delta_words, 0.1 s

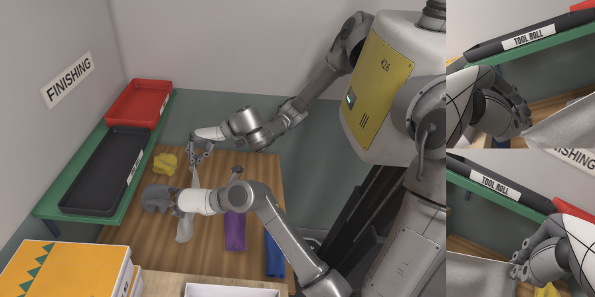R -74 608 618, -33 93 -17, -94 -31 15, 0, tips 17 43 135, 25 53 135, 7 52 136, -11 52 131. L -88 630 448, -27 91 31, 96 27 6, 0, tips 18 -46 133, 25 -60 135, 6 -58 135, -11 -54 131. Base. Camera 885, 3 66 75, 100 -4 0

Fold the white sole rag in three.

R right 1 up 13 ccw 1 tipleft 1 open 1t503521493i496488496m499494497r500500500 L right 2 down 6 away 5 tipaway 5 tipright 1t501487495i498509496m499505498
